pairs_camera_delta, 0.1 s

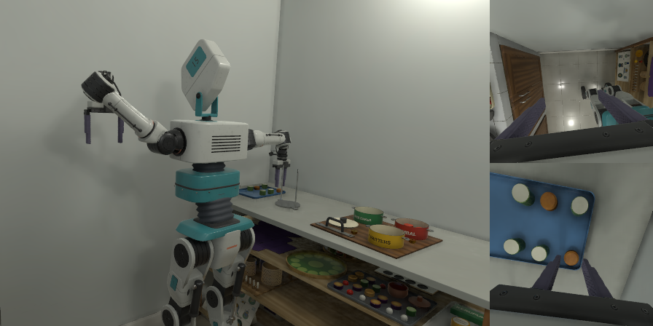R 229 142 2309, -6 99 15, 70 -6 71, 52. L -599 -96 1512, -6 99 15, 69 -7 72, 128. Base. Camera 527, 6 -99 -15

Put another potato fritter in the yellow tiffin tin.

R: position x=-1 y=+17 z=+3 rotation rx=-0.1 ry=+0.5 rz=+0.0 | L: position x=+0 y=+0 z=+0 | base forward=+0 left=+0 turn_left=+0.0
